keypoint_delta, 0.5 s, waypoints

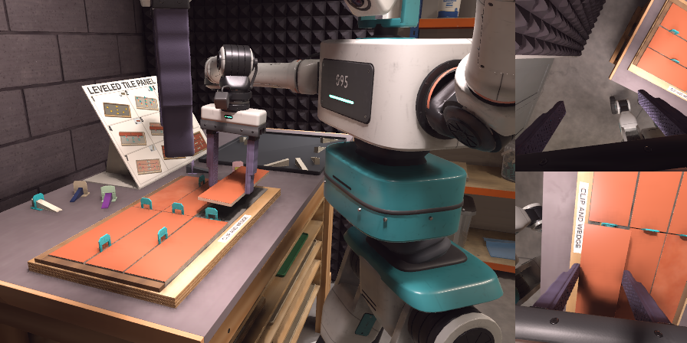R -60 298 840, -6 100 2, -93 -7 36, 75. L -85 84 410, 0 100 0, -24 0 97, 128. Base. Camera 1277, 0 31 95, 100 1 0

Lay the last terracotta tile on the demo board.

R496518498491499504509501496 L500501500 B500500500
